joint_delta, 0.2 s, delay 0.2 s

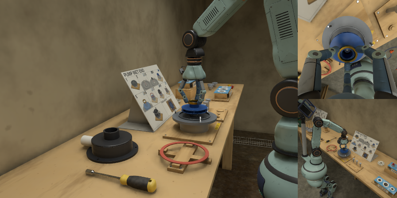R joints 23 -3 122 5 52 132, 315 -133 142, 0 0 -100, -93 -38 0, 49, tips 0 -31 147, 28 16 147, -30 17 146. Torso joints 226. Base. Camera 86 792 372, 42 -88 -23, -91 -42 -4

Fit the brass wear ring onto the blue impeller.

R499509509501483500485t500506498i493496498m506496499 B500500500
